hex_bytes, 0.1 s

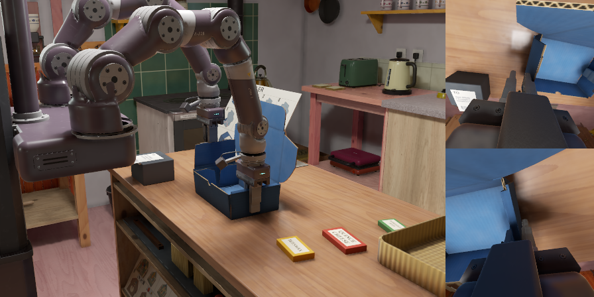R 75 490 1189, 0 100 0, 46 0 -89, 13. L -42 381 1422, 2 100 0, 45 -1 -89, 18. Base. Camera 516, 0 26 96, 100 1 0

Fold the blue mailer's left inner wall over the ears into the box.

800800800800800800E7D800800800800800800CEA800800800
